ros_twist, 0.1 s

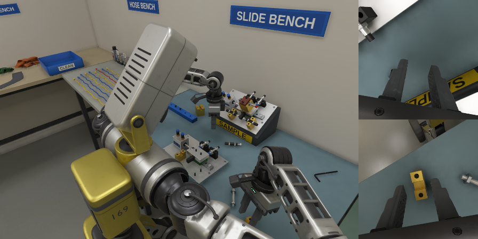R 226 -266 62, -25 7 -97, 28 96 0, 36. L 462 101 87, 0 0 -100, 71 71 0, 31. Base. Camera -136 -461 659, 49 67 -55, 78 -62 -6

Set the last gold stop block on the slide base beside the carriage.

right_twist: {linear: {x: 0.006, y: -0.001, z: -0.101}, angular: {x: 0.00, y: 0.00, z: 0.00}}
right_gripper: {position: 0.036}
left_twist: {linear: {x: 0.000, y: 0.000, z: 0.000}, angular: {x: 0.00, y: 0.00, z: 0.00}}
left_gripper: {position: 0.031}
cmd_vel: {linear: {x: 0.000, y: 0.000}, angular: {z: 0.00}}
